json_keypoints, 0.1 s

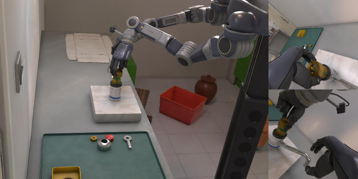R 548 -210 208, 27 21 -94, 74 58 34, 46, tips 15 16 124, 24 77 126, 6 78 126, -10 40 67, -22 40 59. L 536 -38 200, 0 0 -100, -32 -95 0, 42, tips 15 -18 124, 24 -74 125, 6 -75 125, -10 -43 56, -22 -42 51. Base. Camera 375 1434 884, 4 -89 -46, -99 -11 11
{"right": {"points": [515.7, -235.0, 320.4, 523.7, -228.7, 196.3, 572.6, -190.8, 218.9], "thumb": [15.3, 16.4, 124.4], "index": [23.6, 77.0, 125.6], "middle": [6.2, 77.5, 125.5], "ring": [-9.7, 40.2, 66.5], "little": [-21.7, 39.6, 59.4]}, "left": {"points": [536.3, -38.6, 320.1, 526.0, -67.4, 200.0, 545.6, -8.9, 200.1], "thumb": [15.1, -17.9, 124.1], "index": [23.8, -74.2, 125.1], "middle": [5.7, -75.1, 125.1], "ring": [-9.8, -42.8, 55.9], "little": [-22.1, -42.1, 50.7]}, "base": [0.0, 0.0, 0.000]}

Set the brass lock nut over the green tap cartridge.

{"right": {"points": [515.7, -234.8, 320.4, 523.7, -228.6, 196.4, 572.7, -190.6, 219.0], "thumb": [15.3, 16.2, 124.4], "index": [24.1, 76.8, 125.6], "middle": [6.2, 77.9, 125.9], "ring": [-9.8, 40.9, 66.0], "little": [-21.5, 39.6, 59.5]}, "left": {"points": [537.0, -38.6, 314.3, 529.0, -60.3, 194.3, 543.9, -16.0, 194.4], "thumb": [16.8, -38.6, 120.0], "index": [22.8, -64.5, 123.2], "middle": [5.5, -65.5, 122.7], "ring": [-9.9, -43.0, 55.8], "little": [-21.5, -41.3, 51.4]}, "base": [0.0, -0.1, 0.000]}
